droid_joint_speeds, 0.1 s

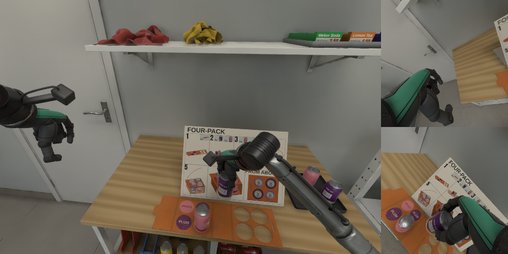R joints 24 36 -25 124 25 -93 36, 459 -172 1058, 1 0 -100, 100 3 1, 46, tips 15 15 124, 24 76 125, 7 77 125, -10 42 56, -22 42 51. L joints 56 59 -33 119 57 -97 45, 471 259 1205, -1 1 -100, -100 -9 1, 37, tips 15 -11 112, 15 -82 113, 6 -43 74, -10 -41 66, -21 -39 59. Torso joints 385. Base. Camera 98 -11 1468, 86 -11 -50, -12 -99 0

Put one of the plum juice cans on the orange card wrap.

[0.26, -0.45, -0.57, -0.20, -0.33, -0.05, 0.04, 0.67, 0.000, 0.000, 0.000, 0.000, 0.000, 0.000, 0.000, 0.000, 0.000, 0.000, 0.000, 0.000, 0.000, 0.000, 0.000, 0.00, 0.00, 0.00, 0.00, 0.00, 0.00, 0.00, 0.61, 0.000, 0.000, 0.000, 0.000, 0.000, 0.000, 0.000, 0.000, 0.000, 0.000, 0.000, 0.000, 0.000, 0.000, 0.000, 0.000, 0.000, 0.000, 0.00]
